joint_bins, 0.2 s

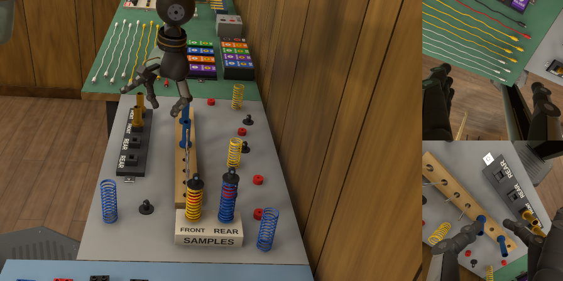R joints 118 50 -124 128 -67 11 35, 411 -229 963, -5 7 -100, -62 78 9, 34, tips 0 -27 145, 23 101 131, 0 25 147, -23 101 131. L joints 140 49 -130 122 -74 26 -114, 445 275 1079, 0 0 -100, 0 -100 0, 126, tips 0 76 145, 23 -74 147, 0 -74 147, -23 -74 147. Torso joints 749. Base. Camera 153 -1054 1451, 35 76 -55, 93 -37 8

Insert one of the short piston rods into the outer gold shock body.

132 146 121 115 121 130 91 69 128 128 128 128 129 127 128 128 128 128 129 127 128 128 128 128 128 128 128 255 128 128 128 128 128 128 128 128 128 128 128 128 129 128 128 128
